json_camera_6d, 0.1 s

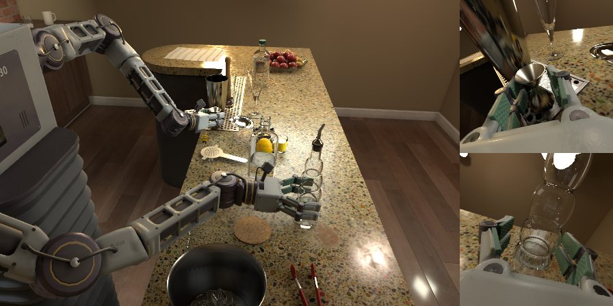R 210 117 875, 99 10 2, -4 53 -85, 88. L -62 -147 1374, 57 -18 80, 81 32 -50, 48. Camera 644, 1 -85 -53
{"right": {"position": [0.210, 0.117, 0.875], "rotation": [0.093, -0.845, -0.526, -0.036, 0.525, -0.850], "gripper": 0.088}, "left": {"position": [-0.062, -0.147, 1.374], "rotation": [0.170, -0.930, -0.326, 0.806, 0.321, -0.498], "gripper": 0.048}}

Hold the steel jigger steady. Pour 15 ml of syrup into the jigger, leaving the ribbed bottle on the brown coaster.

{"right": {"position": [0.210, 0.117, 0.874], "rotation": [0.095, -0.845, -0.526, -0.035, 0.525, -0.850], "gripper": 0.048}, "left": {"position": [-0.062, -0.147, 1.375], "rotation": [0.166, -0.929, -0.332, 0.806, 0.322, -0.497], "gripper": 0.031}}
